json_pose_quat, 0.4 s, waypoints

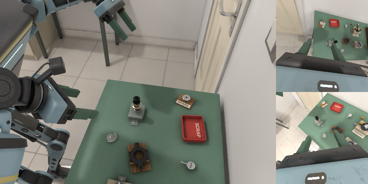R 427 -113 247, 46 52 -72, 74 -68 -2, 76. L 485 218 244, 63 -24 -74, -23 -97 13, 66. Base. Camera 609 -444 662, -10 68 -73, 99 13 -1
{"right": {"position": [0.427, -0.113, 0.247], "rotation": [0.159, -0.850, -0.369, -0.340], "gripper": 0.076}, "left": {"position": [0.485, 0.218, 0.244], "rotation": [0.100, 0.928, -0.085, 0.349], "gripper": 0.066}, "base": [0.000, 0.000, 0.000]}

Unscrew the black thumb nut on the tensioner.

{"right": {"position": [0.491, -0.010, 0.200], "rotation": [0.109, -0.895, -0.321, -0.289], "gripper": 0.059}, "left": {"position": [0.533, 0.275, 0.176], "rotation": [0.000, 0.952, 0.015, 0.305], "gripper": 0.053}}
